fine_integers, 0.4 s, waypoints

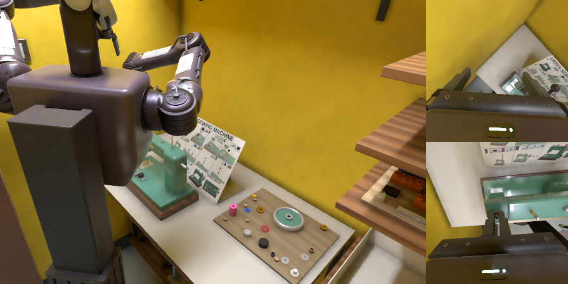R 494 28 267, 0 0 -100, -65 -76 0, 9. L 601 215 553, 39 -1 -92, -1 -100 1, 110. Base. Camera -601 -372 822, 87 7 -48, 11 -99 6
49351,2807,26677,-29450,10934,-29,862,60108,21542,55347,30723,-62,6202,11000,0,0,0

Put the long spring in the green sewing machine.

49388,2859,26677,-29445,10926,-30,3862,60131,21530,55341,30722,-62,6198,11000,4,-10,0
